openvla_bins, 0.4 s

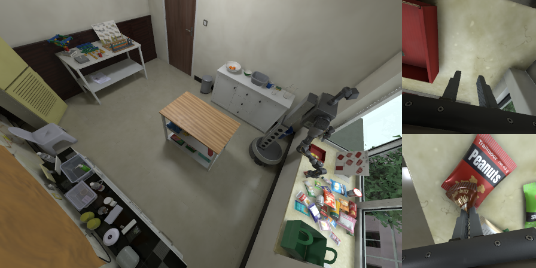R 1341 536 1693, -12 54 83, 86 47 -18, 4. L 1757 88 1940, 11 70 71, 58 -62 52, 32. Base. Camera 2180, 12 -54 -83

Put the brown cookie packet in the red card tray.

134 109 97 111 134 121 13 128 128 128 128 128 128 74 128 128 128
